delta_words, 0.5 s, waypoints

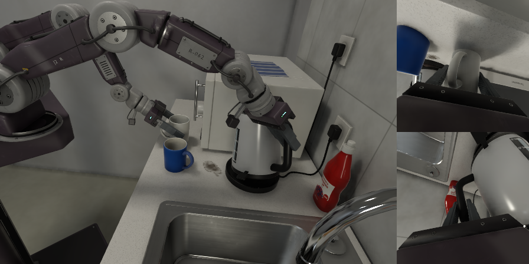R 266 317 508, 67 74 7, -40 28 87, 24. L -41 443 770, 83 56 0, 0 0 100, 78. Camera 1421, 3 50 86, 100 -6 0

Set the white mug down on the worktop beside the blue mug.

R left 5 down 22 away 3 tipaway 5 cw 2 tipleft 1 close 23 L left 1 down 9 tipaway 0 close 10
